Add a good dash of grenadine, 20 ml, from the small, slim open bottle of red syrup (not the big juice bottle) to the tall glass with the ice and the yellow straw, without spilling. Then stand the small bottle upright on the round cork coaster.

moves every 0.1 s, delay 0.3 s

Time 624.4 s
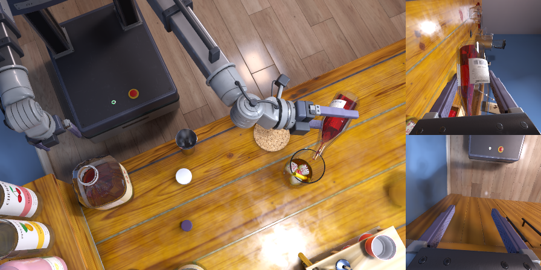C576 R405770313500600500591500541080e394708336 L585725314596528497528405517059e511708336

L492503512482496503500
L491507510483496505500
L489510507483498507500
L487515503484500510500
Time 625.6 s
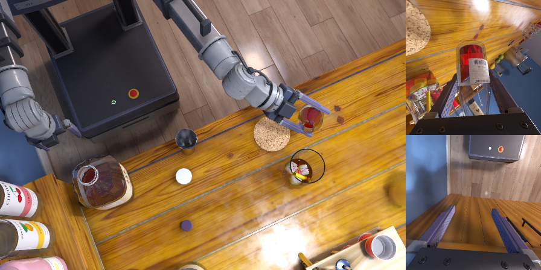C576 R405770313500600500591500541080e394708336 L571742315579554470557456569058e507708354

L484502499485501511500
L483500501486500510500
L483499501488501508500
L482498500490502507500
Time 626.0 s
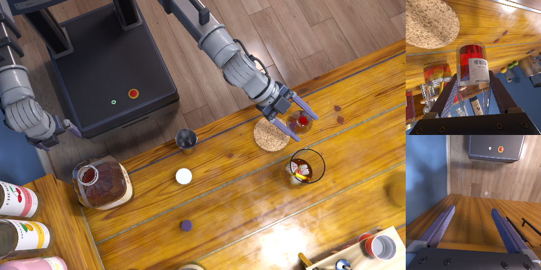C576 R405770313500600500591500541080e394708336 L565744314570557457564478574058e506708361

L482498498492503506500
L483498496494504504500
L484498495497505503500
L488498497
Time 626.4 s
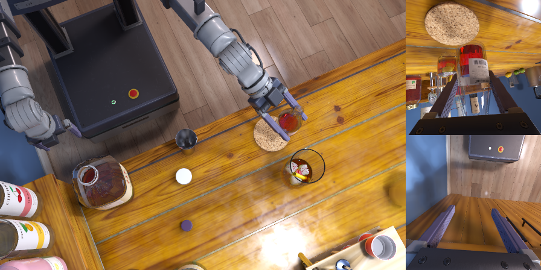C576 R405770313500600500591500541080e394708336 L557744314562557446567497574058e503708367

L492498499499502501500
L496498500
L498499500500500500500
hold
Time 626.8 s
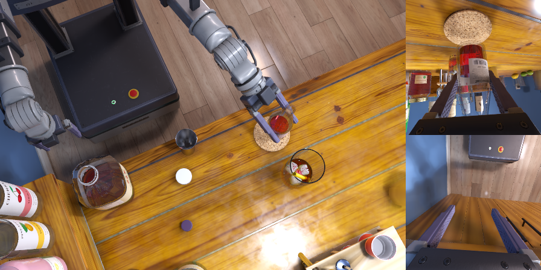C576 R405770313500600500591500541080e394708336 L553743312558557442570501571058e501708368

hold
hold
hold
hold
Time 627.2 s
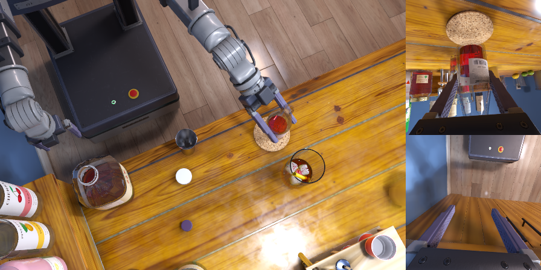C576 R405770313500600500591500541080e394708336 L552743312558557442570500571058e501708368

hold
hold
R500502500 L499501501
R500508500e500509500 L499508501e499509500
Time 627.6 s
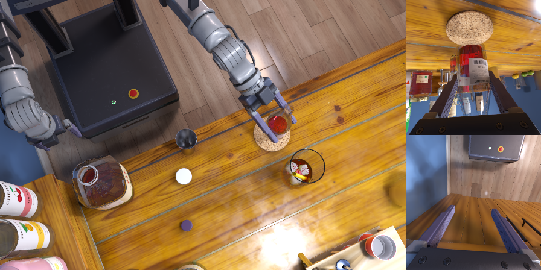C576 R405770313500600500591500541080e394708336 L552743312558557442570500571058e501708368

R499516500e500517501 L499516500e500517500
R499520500e500521501 L500520500e500521500
R500519500e500520501 L500518500e500520500
R500512501e500513501 L500511501e500513500
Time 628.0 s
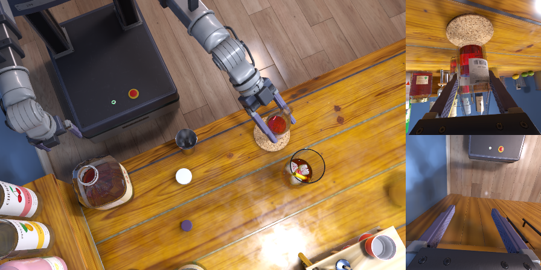C576 R405774313500600500591500541080e394711336 L552747312558557442570500571058e500711368

hold
L499501501
hold
hold
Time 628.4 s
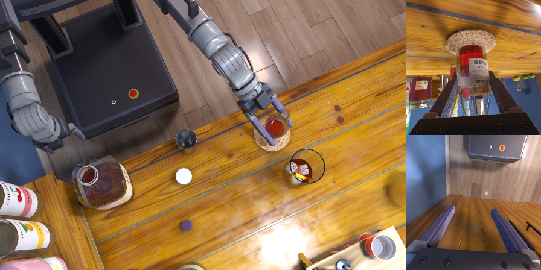C576 R404779313500600500591500541080e394717336 L552752312559556442570500571059e500717368

L500499500500500500500
hold
hold
hold
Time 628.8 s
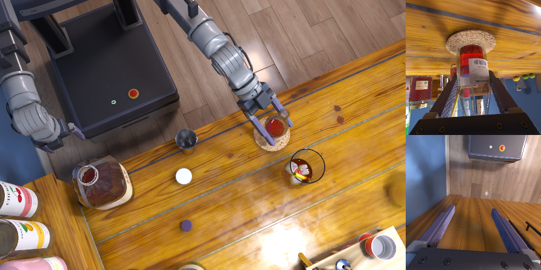C576 R404779313500600500591500541080e394716336 L552752312559556442570500571058e500716368

L500499500500500500522
hold
hold
hold
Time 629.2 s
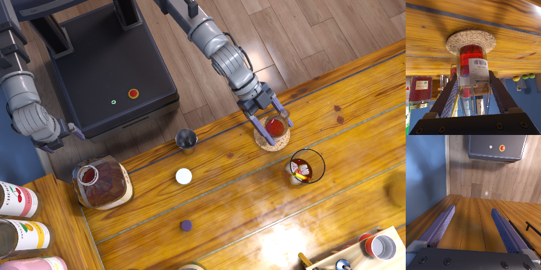C576 R404779313500600500591500541080e394717336 L552752312559556442570500571058e500717368

hold
L500499500
hold
hold
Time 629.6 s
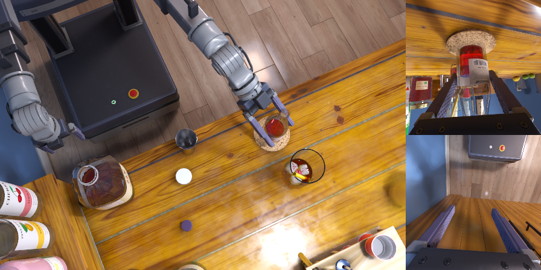C576 R405779313500600500591500541080e394717336 L552752312559556442570500571075e500717368

hold
L498499502
L496500504
L492500507500500501500
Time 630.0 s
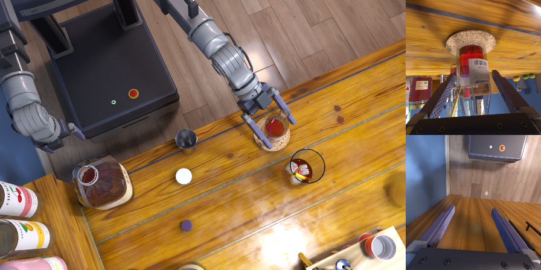C576 R405779313500600500591500541080e394717336 L552752312559556442570500571080e500717368

L488500511
L483499517
L479499521
L475499524
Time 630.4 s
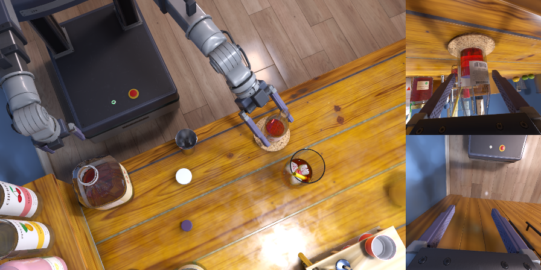C576 R405779313500600500591500541080e394717336 L549752315558557442570501571080e498717371

L473499526
L475499525
L479499521
L485500515
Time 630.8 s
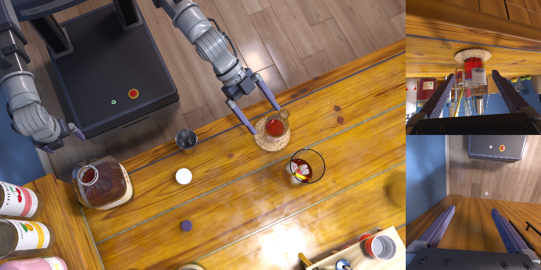C576 R405779313500600500591500541080e394717336 L540752324558557442570501571080e489717381

L491500509
L495499505
hold
L500499500
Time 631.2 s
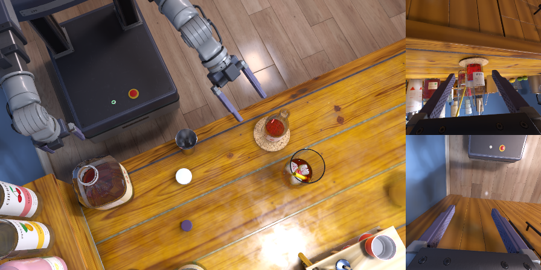C576 R404779313500600500591500541080e394717336 L533752331558557442570501571080e482717388

hold
hold
hold
hold
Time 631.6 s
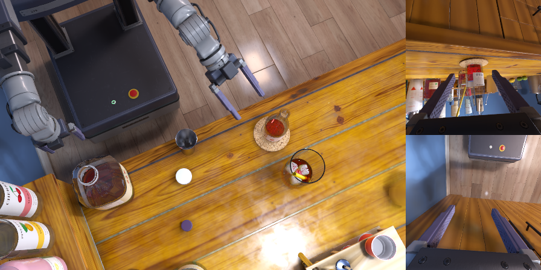C576 R404779313500600500591500541080e394717336 L533752332558557442570501571080e482717388

hold
hold
hold
hold
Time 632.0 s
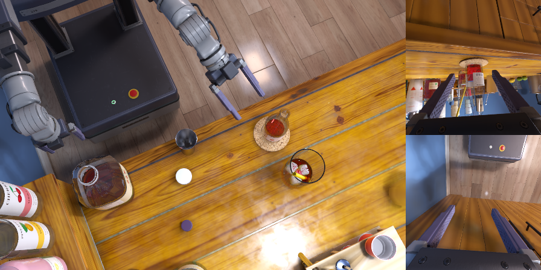C576 R404779313500600500591500541080e394717336 L533752332558557442570501571080e482717388

hold
hold
hold
hold
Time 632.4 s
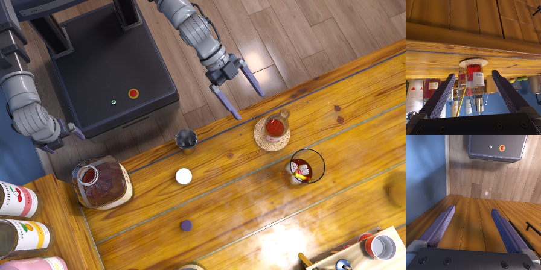C576 R404779313500600500591500541080e394717336 L533752332558557442570501571080e482717388

hold
hold
hold
hold
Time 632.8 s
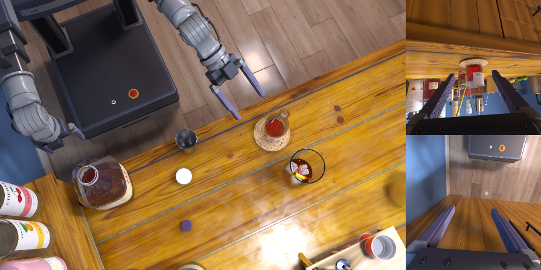C576 R404779313500600500591500541080e394717336 L533752332558557442570501571080e482717388

hold
hold
hold
hold
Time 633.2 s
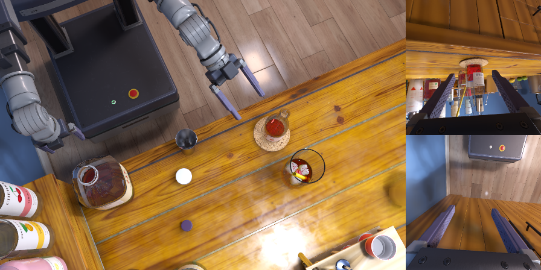C576 R404779313500600500591500541080e394717336 L533752332558557442570501571080e482717388

done
